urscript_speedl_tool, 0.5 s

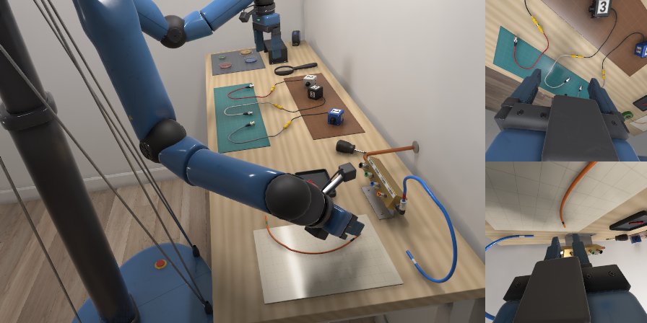R 154 569 615, 57 71 42, -60 0 80, 26. L 38 426 1339, 0 100 0, 49 0 -87, 94. Base. Camera 623, -6 54 84, 99 11 0

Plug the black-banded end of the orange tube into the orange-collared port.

speedl(in_tool([0.034, -0.002, 0.055, -0.02, 0.00, -0.02]), a=5) # right
rq_move(200) # right
speedl(in_tool([0.000, 0.000, 0.000, 0.00, 0.00, 0.00]), a=5) # left
rq_move(0) # left
set_base([0.000, 0.000, 0.000])
